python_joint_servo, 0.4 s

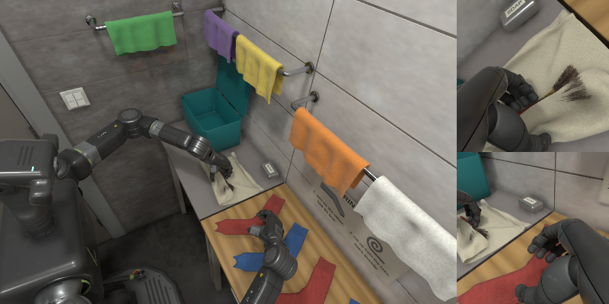R joints 69 41 -51 80 -77 59 -172, 589 -122 929, -24 64 -73, 89 45 11, 47, tips 15 16 124, 21 78 125, 4 78 125, -13 78 121, -28 80 109. L joints 94 38 -89 92 64 -74 59, 582 158 861, -16 0 -99, -99 -1 16, 47, tips 15 -15 125, 21 -77 125, 4 -77 125, -12 -76 122, -28 -78 109. Torso joints 216. Base. Camera 310 -476 1755, 30 61 -73, 90 -44 0
right.servo_j([1.206, 0.714, -0.883, 1.392, -1.347, 1.029, -3.000])
right.gripper.move(0.047)
right.move_thumb(0.015, 0.016, 0.124)
right.move_index(0.021, 0.078, 0.125)
right.move_middle(0.004, 0.078, 0.125)
right.move_ring(-0.013, 0.078, 0.121)
right.move_little(-0.028, 0.080, 0.109)
left.servo_j([1.634, 0.659, -1.551, 1.611, 1.112, -1.285, 1.022])
left.gripper.move(0.047)
left.move_thumb(0.015, -0.015, 0.125)
left.move_index(0.021, -0.077, 0.125)
left.move_middle(0.004, -0.077, 0.125)
left.move_ring(-0.012, -0.076, 0.122)
left.move_little(-0.028, -0.078, 0.109)
torso.move(0.216)
base.move(0.000, 0.000, 0.000)

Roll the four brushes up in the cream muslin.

right.move_middle(0.004, 0.077, 0.125)
right.move_little(-0.027, 0.080, 0.109)
left.servo_j([1.644, 0.602, -1.534, 1.480, 1.229, -1.338, 0.918])
left.gripper.move(0.037)
left.move_thumb(0.015, -0.021, 0.125)
left.move_index(0.021, -0.072, 0.125)
left.move_middle(0.004, -0.073, 0.125)
left.move_ring(-0.012, -0.071, 0.122)
left.move_little(-0.028, -0.073, 0.109)
